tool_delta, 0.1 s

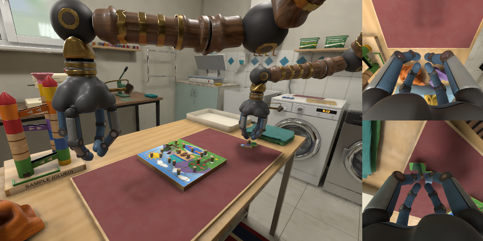R 346 317 797, 0 100 1, -87 0 -50, 22, tips 0 -21 179, 21 0 179, 0 21 179, -21 0 179. L -215 207 395, 0 100 0, 100 0 -1, 22, tips 0 20 179, 21 0 179, 0 -21 179, -21 0 179. Camera 388, 1 30 95, 100 -3 0

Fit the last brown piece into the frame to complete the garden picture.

R500498516500500503499t500500500i500500500m500501500r499500500 L500500500500500500499t500500500i501500500m500500500r500500500
